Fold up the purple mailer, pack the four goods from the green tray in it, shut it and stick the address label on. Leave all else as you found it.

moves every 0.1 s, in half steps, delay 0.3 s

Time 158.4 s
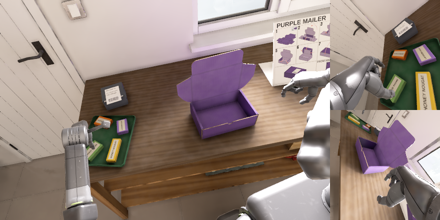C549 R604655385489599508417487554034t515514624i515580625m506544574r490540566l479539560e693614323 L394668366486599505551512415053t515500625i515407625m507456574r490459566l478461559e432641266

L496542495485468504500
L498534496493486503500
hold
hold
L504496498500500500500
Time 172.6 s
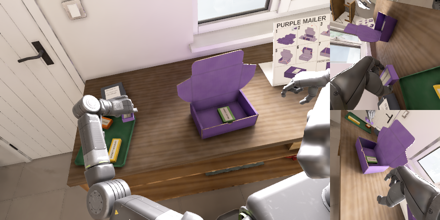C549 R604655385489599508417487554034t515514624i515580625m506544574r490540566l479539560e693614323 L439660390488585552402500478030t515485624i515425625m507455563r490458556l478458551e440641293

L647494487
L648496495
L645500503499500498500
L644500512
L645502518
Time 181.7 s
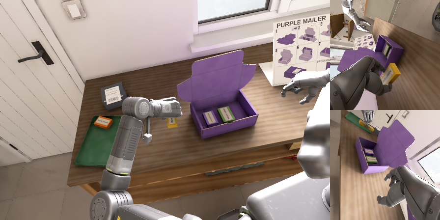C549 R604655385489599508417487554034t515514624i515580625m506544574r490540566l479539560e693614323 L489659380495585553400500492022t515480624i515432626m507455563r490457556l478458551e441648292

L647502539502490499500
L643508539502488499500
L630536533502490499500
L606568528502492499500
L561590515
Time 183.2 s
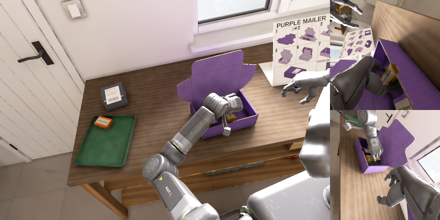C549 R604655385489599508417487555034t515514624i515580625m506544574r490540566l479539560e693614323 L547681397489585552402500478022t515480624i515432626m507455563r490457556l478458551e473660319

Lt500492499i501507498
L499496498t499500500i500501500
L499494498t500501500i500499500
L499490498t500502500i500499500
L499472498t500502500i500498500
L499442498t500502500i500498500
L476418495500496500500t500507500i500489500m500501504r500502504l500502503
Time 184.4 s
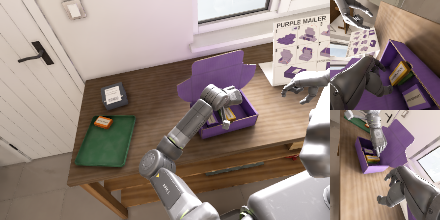C549 R604655385489599508417487555034t515514624i515580625m506544574r490540566l479539560e693614323 L542667396487585552403500475036t515489624i515420626m507456566r490458559l478459553e470653321

L349490474500470500500r500500502
L349490474500470500500
L349490478498470501500r500500502l501500501
L347494483498470501500r500501501
L347498494500470500500l500500501
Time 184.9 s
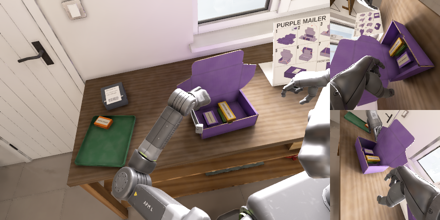C549 R604655385489599508417487555034t515514624i515580625m506544574r490540566l479539560e693614323 L507661390476585548412501453047t515496624i515411626m506457574r490459564l478460557e451651305

L348504507500472500500l500501501e467480449
L349508517500472500500
L347510524500472500500
L348512526500472500500
L351512527501474502500
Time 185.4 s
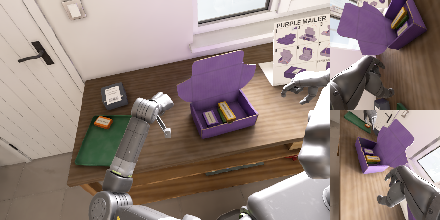C549 R604655385489599508417487555034t515514624i515580625m506544574r490540566l479539560e693614323 L469660387465585539426501433047t515496624i515411626m507457574r490460566l478460559e439647288

L351512527501474502500
L351510529501472502500
L351514529501472502500
L352518531501474502500
L378534524501478502500
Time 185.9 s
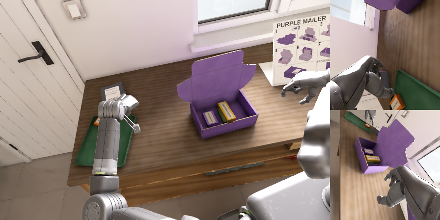C549 R604655385489599508417487555034t515514624i515580625m506544574r490540566l479539560e693614323 L431664393457585530443500418047t515496624i515411626m507457574r490460566l479461559e438644287

L424554515501486502500
L466554506501492502500
L490530502
hold
hold
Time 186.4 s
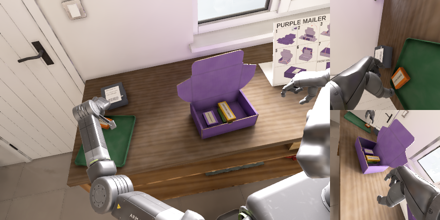C549 R604655385489599508417487555034t515514624i515580625m506544574r490540566l479539560e693614323 L400671399452585521461500408047t515496624i515411626m507457574r490460566l479461559e442641298

hold
L503518501499502503500t500498500i500501500
L504538500499504503500t500496500i500503500
L504550500t500496500
L502544499t500496500i500503500
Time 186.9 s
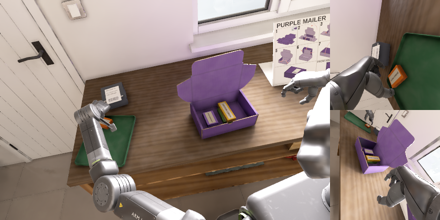C549 R604655385489599508417487555034t515514624i515580625m506544574r490540566l479539560e693614323 L398675399451585520462500408047t515496624i515411626m507457574r490460566l479461559e443642299

L499530498t500496500i500503500
L499520498i500503500
Lt500497500i500503500
L502502499t500497500i500503500
Lt500497500i500504500
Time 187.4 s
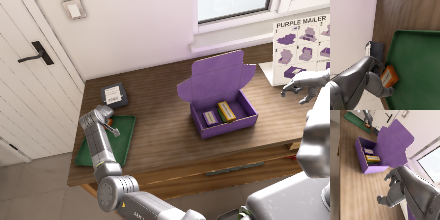C549 R604655385489599508417487555034t515514624i515580625m506544574r490540566l479539560e693614323 L399685400451585521460499408040t515491624i515414626m507457574r490460566l479461559e445646299

Lt500497500i500504500
Lt500497500i500504500
Lt500497500i500505500
Lt500501500i500501500
Lt500496499i500505499m500500499
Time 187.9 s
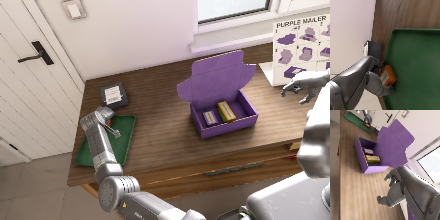C549 R604655385489599508417487555034t515514624i515580625m506544574r490540566l479539560e693614323 L399687400451585521460499408033t515486624i515419626m507457574r490460566l479461559e445646300

Lt501490499i501510499m500500497r500500497l501499498
Lt501485498i501514498
Lm500500497r500500497l501499497
Lt501484498i501515498m500500497r500500497
Lm500500497r500500497l500500498
Lm500500497r500500497l500500498
L501490497i502515497m500500497r500500497l500500498
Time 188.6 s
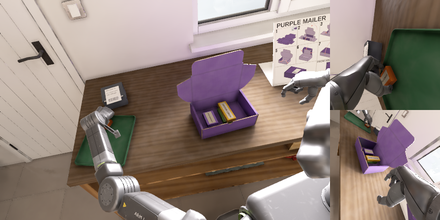C549 R604655385489599508417487555034t515514624i515580625m506544574r490540566l479539560e693614323 L399687400451585521460499408029t515484624i515423625m507457571r490460563l479460557e445646300

L501462497
L501428497m500500497r500499497l500499498
L511390495500502500500e482456493
L529374492500506500500e477454488
L572394484500514500500m500499498r499499499l500499498
L612432476500522500500
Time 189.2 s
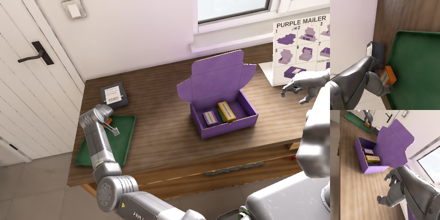C549 R604655385489599508417487555034t515514624i515580625m506544574r490540566l479539560e693614323 L399681400451585521460500408029t515484624i515423625m507457566r490460559l479460553e444644299

L637468469500528500500
L643486469499530498500m500499499r500498499
L650496468499532498500
L649498471499532498500
L648498469499532498500
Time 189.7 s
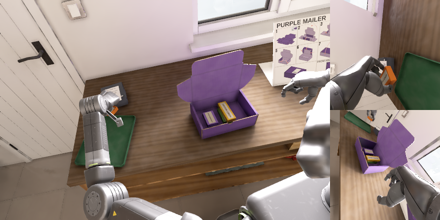C549 R604655385489599508417487555034t515514624i515580625m506544574r490540566l479539560e693614323 L418660396453584527448499414029t515484624i515423625m507456563r490459557l478458551e438640291

L650498470499532498500e503510497
L651498472499530498500
L651498476499532498500
L650498483499532498500
L650498494499532498500
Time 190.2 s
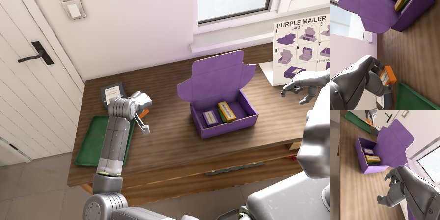C549 R604655385489599508417487555034t515514624i515580625m506544574r490540566l479539560e693614323 L454659389462584538428499431030t515484624i515423625m507455563r490457556l478458551e438645286

L648500506499532498500
L648502515500534500500
L647504517502534499500
L641510518502532499500
L622540515499528498500
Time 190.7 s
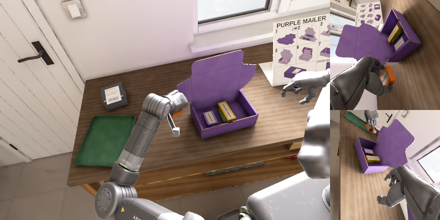C549 R604655385489599508417487555034t515514624i515580625m506544574r490540566l479539560e693614323 L492659387474585546412499452030t515484624i515423625m507455563r490457556l478458551e444648297

L599570512499524498500
L556588504
L522584499
L501562497
L497534497502500499500
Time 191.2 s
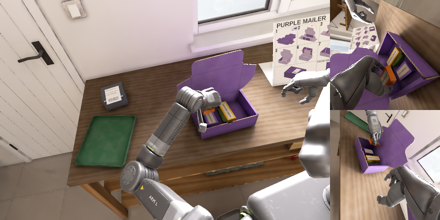C549 R604655385489599508417487555034t515514624i515580625m506544574r490540566l479539560e693614323 L525667392487585551403499476030t515484624i515423625m507455563r490457556l478458551e459653312

L497516497
L499508498
L499504498
hold
hold
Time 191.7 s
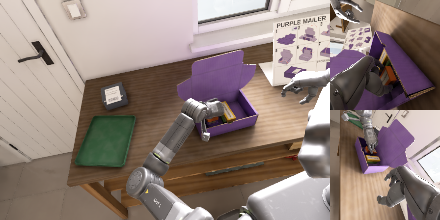C549 R604655385489599508417487555034t515514624i515580625m506544574r490540566l479539560e693614323 L527681393488585552403500478030t515484624i515423625m507455563r490457556l478458551e461660309

Lt500489498i501511498
L499496498t500496500i500504500
L499492498t500501500i500499500
L499486498t500501500i500499500
L499462498t500502500i500499500
L495436498499500498500t500502500i500498500
L474414496498494490500t500505500i500495500m500501502r500501501l500501501
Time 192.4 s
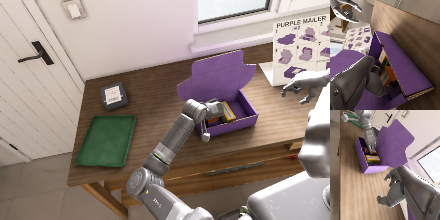C549 R604655385489599508417487555034t515514624i515580625m506544574r490540566l479539560e693614323 L527681393488585551403500478031t515485625i515422626m507455563r490457556l478458551e461661309

R494498496 L447412493493488479500t500506500i500494500m500501506r500501502
R470502491500504500500 L409436487489478464500t500504500m500502507r500502506l501502505
R442508486500508500500 L386464484486472452500m500501507r500501504l501501504
R408516479501512502500 L371484484483466444500m500500506l501502504
R388518477503516501500e438606603 L369486485483466444500r500502503l501502503
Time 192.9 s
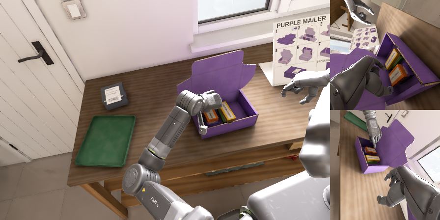C549 R604655385489599508417487555034t515514624i515580625m506544574r490540566l479539560e692614323 L523667392492587549404506474038t515490625i515417625m507456565r490458557l478459551e457655310

R378520474503518503500 L372486486483466444500r500502503
R375518473503520503500 L380488495485468445500m500500501r500501503l500500502
R375520473502520504500 L407494531494472455500r500500502e497510482
R377520472502520504500 L439500572501478467500e519508529
R385534476503518501500 L471504589505486481500r500499501l500499501
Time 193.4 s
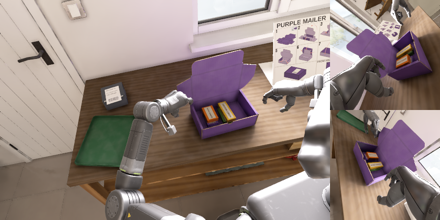C549 R583660380489599510424485563034t515514624i515580625m506544574r490540566l479539560e681635343 L495661388520590539425539447041t515492625i515415625m507456573r490461563l479462557e446658291

R401548477503514501500 L490504578507492491500r500499501
R436564484503510501500 L499500548506496498500r500499501l500500501
R475568491
R498558496
R503542497
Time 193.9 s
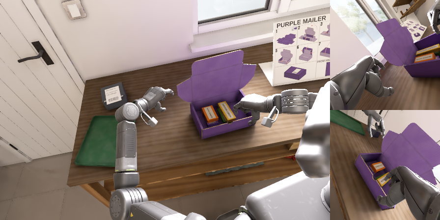C549 R554668375489599513435483574034t515514624i515580625m506544574r490540566l479539560e647655362 L480661403537583543447556437041t515492625i515415625m507457574r490460565l479461559e450660296

R502528499 L502500499
R502522499
hold
R503520497m500500503
hold
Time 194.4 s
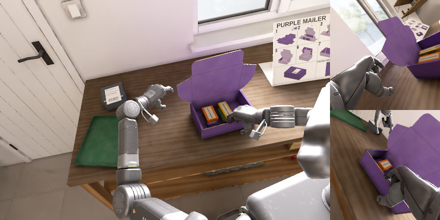C549 R550679374488598515437481575034t515514624i515580625m506544572r490540566l479539560e646662359 L480661405536582544448557437041t515492625i515415625m507457574r490460566l478461559e451660298

hold
Rm500499505 L518498507502498499500
L533498512
Rm500499506 L544498505
L539496490
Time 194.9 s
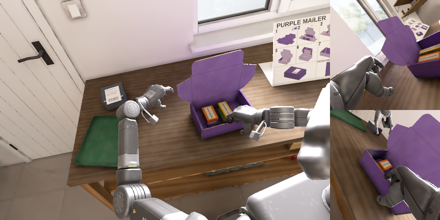C549 R550679374488598515437481575034t515514624i515580625m506545570r490540566l479539560e646662358 L481661405536582544448557437041t515492625i515415625m507457574r490460566l478461559e451660298

Rm500499507 L532496462500498500500
Rm500499508 L523496438500496500500
L524498429500494500500
Rm500499509 L532502434500492500500
Rm500499509 L543500444500492500500
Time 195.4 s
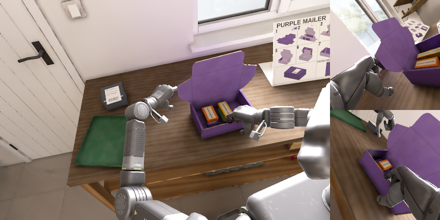C549 R550679374488598515437481575034t515514624i515580625m506544571r490540566l479539560e646662358 L489661402536582545449558436041t515492625i515415625m507457574r490460566l478461559e452662297

Rm500500510 L556494454500492500500
L568484471500490500500
L574480485500490500500
L572476506500490500500
Rm499502508 L566478522500492500500i501498500
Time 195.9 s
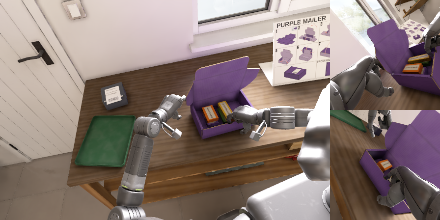C549 R550679374488598516437480575032t515514624i515580625m507542573r490540566l479539560e646662358 L498661388533582548454558433041t515492625i515415625m507457574r490460566l478461559e447665283

L558480538500490500500i501497500
L549482548500490500500
L535488557500492500500i501496500
Rm500502506 L522492556501494502500
L510498539
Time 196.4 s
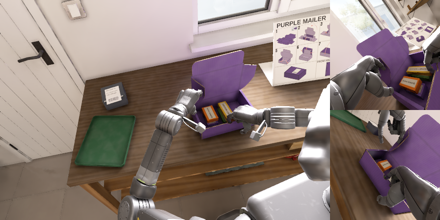C549 R550679374488598516437480575033t515514624i515580625m506542575r490540566l479539560e646662359 L514656392529582550460558429040t515492625i515417625m507457574r490460566l478461559e453668291

Li500496500
Rm499501505 L500500504i500496500
hold
Rm499501505
L499500492498498501500t500496500i499504500
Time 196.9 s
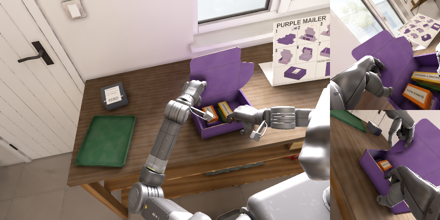C549 R550679374488598516437480575033t515514624i515580625m507543575r490540566l479539560e646662359 L518655401526582551462558427041t515492625i516415625m507457574r490460566l478461559e460668301

L500502474494498502500
L497502453487496506500i499505500
L496502436482494508500t500498500i500503500
R502506499 L493502423478494510500t501487499i501513499m500500498r500500498l500499499
R502478499e496482515 L484502411474492511500t502477496i503522496m500500497r500500497l501500497
R513446510493504503500 L495506413471490513500t500501500i500498500m500500501r500500501l501500500
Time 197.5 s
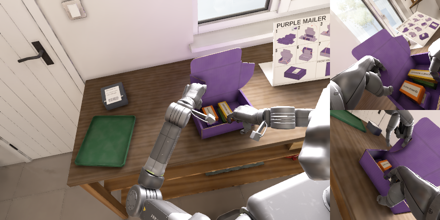C549 R550679374488598516437480575033t515514624i515580625m506543574r490540566l479539560e646662358 L518655394523585548463553424035t515488625i515420625m507457574r490460566l478461559e459668299

R535416526488514514500m500500501 L524512429471486513500r500500502
R567418545483526527500m500499498 L557520449472486512500l500500502
R594444562476538536500 L577526471477486508500
R611470570474544542500m500499498 L585530485483488505500
R613480571473546542500m500501497 L585534494487490506500i500499500
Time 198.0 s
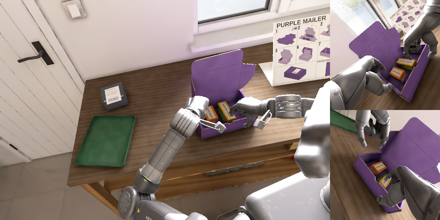C549 R554668377484598511442482580033t515514624i515580625m506544579r490540566l479539560e647657361 L518658375512595529466532411028t515483624i515423625m507457574r490460566l479461559e454665297

R613480569474544542500e614436412 L573542497491492504500e555512537
R610482568474546542500e601420415 L554556499494494502500
R601482572477546543500e579424425 L532562497496498500500
R581484581482548545500e546448450 L514556496
R549484594490548543500e511496484 L502546499500500500500
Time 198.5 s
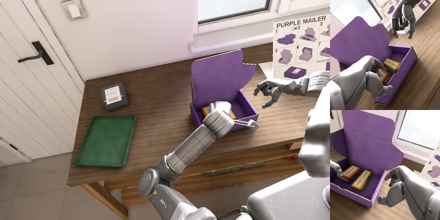C549 R580661394453588501481489597034t515514624i515580625m506544575r490540566l479539560e675647345 L537667372505598518474519405033t515487624i515420625m507457574r490460566l479461560e468667310

R514486603502546540500e474558516 L497540499
R488488610510544537500e442596538 L500530500
R478490612511544535500e422606547 L499524498
R476490602511542530500e416594547 L498522496
R477494584509536527500 Lm499500503
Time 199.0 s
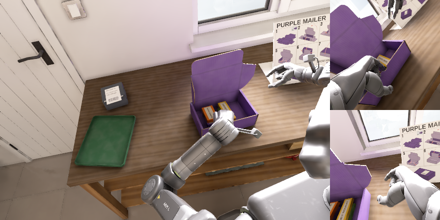C549 R592656417427566518522498598034t515514624i515580625m506544575r490540566l479539560e684640336 L540679372505598517474518405033t515487624i515420625m507457574r490460566l479461560e470672306

R483496557506526519500
R489496529 L498518496496500500500m499500505
Lm500500506
Lm500500507
hold
